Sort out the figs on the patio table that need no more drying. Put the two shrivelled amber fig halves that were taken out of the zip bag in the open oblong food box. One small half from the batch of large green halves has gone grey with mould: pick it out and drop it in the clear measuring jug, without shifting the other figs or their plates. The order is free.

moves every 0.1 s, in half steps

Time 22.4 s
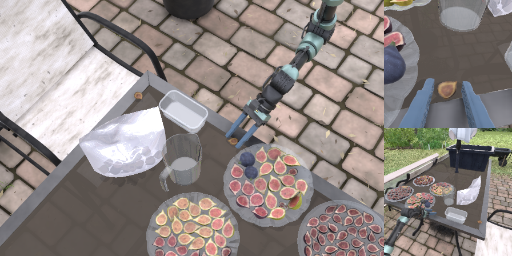C561 R516859429439564453439500579039e594834521

R500500500500500500497
hold
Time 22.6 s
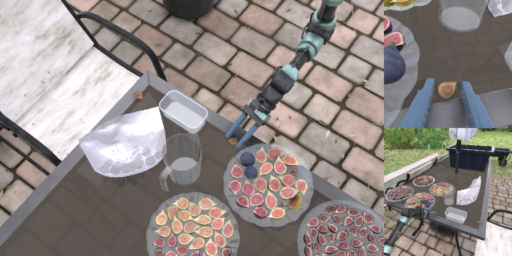C561 R516859429439564453439500579036e594834521

R500500500500500500497
hold
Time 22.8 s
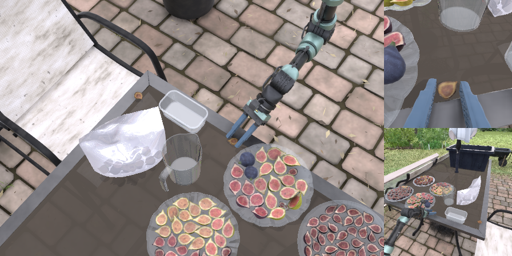C561 R516859429439564453439500579033e594834521

R502500500500500500497
hold
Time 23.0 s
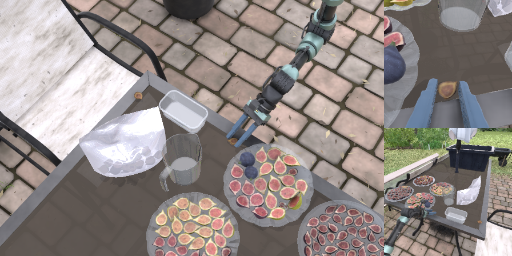C561 R516859429439564453439500579030e594833521

R500500500500500500497
hold
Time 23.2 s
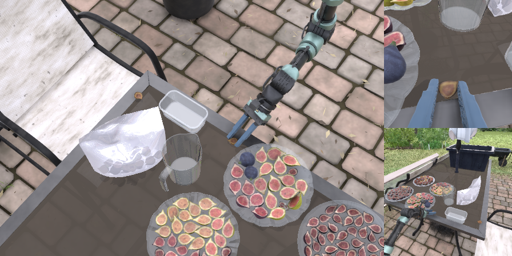C561 R516859429439564453439500579027e594833521

R500500500500500500497
hold
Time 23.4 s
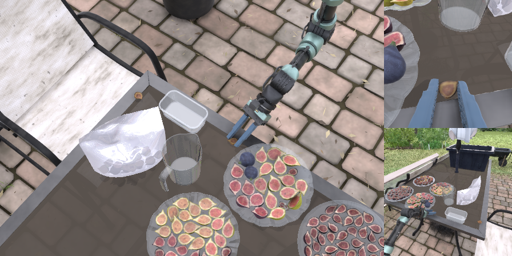C561 R516859429439564453439500579026e594833521

R500498500
R494492503500506500500
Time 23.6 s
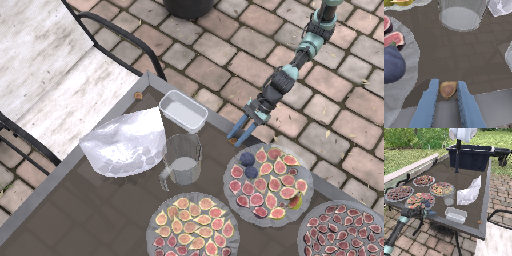C561 R516858429439564453439500579026e594833521

R489482507500514498500
R481468510500522498500
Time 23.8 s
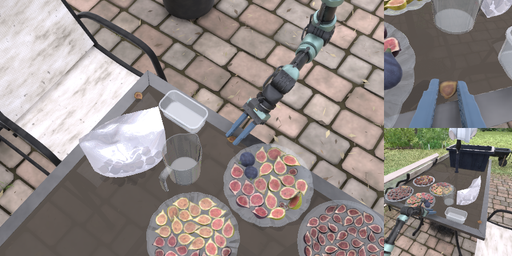C561 R515857430438565456443500582026e593834520

R474458515500530496500
R472454519500536496500
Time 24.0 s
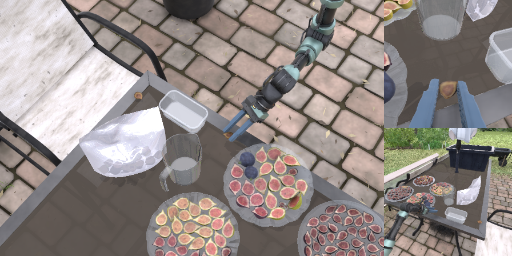C561 R512852431434566463452501588026e592834515

R470456521500538496500
R465460523500538496500
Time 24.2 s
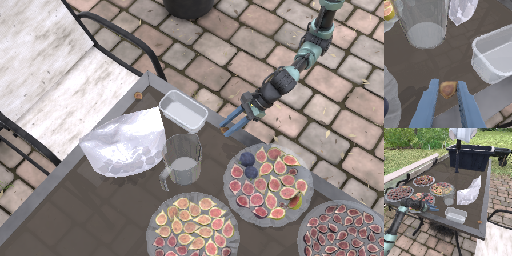C561 R508846434430567476469502595026e590834510

R463464524500538496500
R461470526500538496500
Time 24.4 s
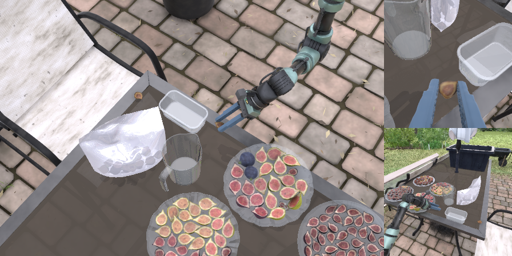C561 R505843436428568483479502598026e588833503

R459474526500538496500
R457480528500538496500
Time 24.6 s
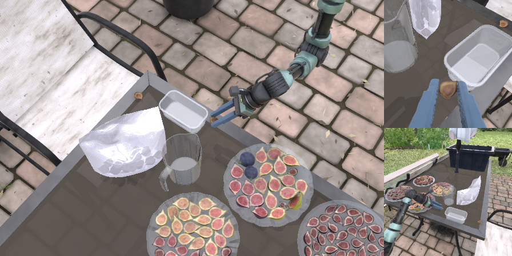C561 R499840440428569497497502600026e585832497

R457486530500538496500
R455490529500536496500
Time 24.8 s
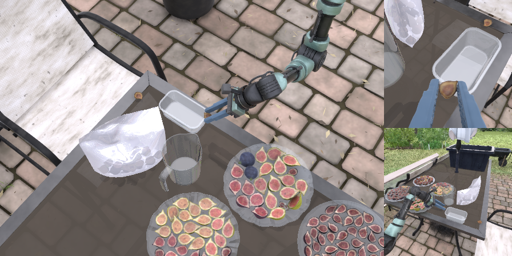C561 R495839442429570504508502600026e582830491

R450494531500536496500
R450496531500538496500
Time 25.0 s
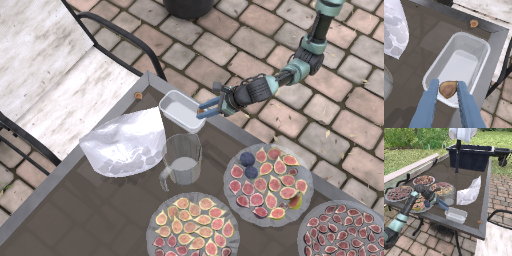C561 R488838447432572517526501597026e579827486

R450496531500538496500
R452498531498536496500
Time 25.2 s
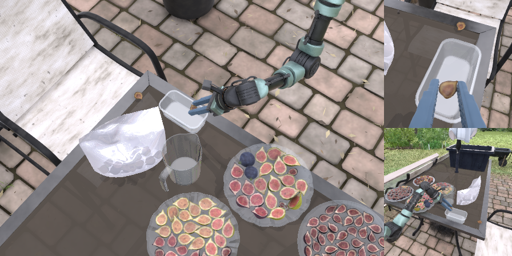C561 R483837450437573527540501592026e574824481

R454502531498536496500
R457512530500532498500
